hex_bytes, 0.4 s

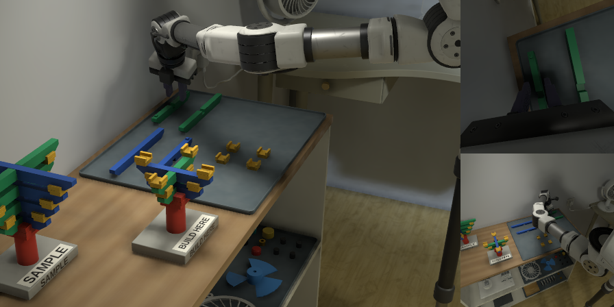R -134 767 1817, 3 92 40, 91 14 -39, 28. Base. Camera 814, 0 46 89, 100 -1 0

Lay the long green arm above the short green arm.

7B78068C581F7FC806BE7800800800
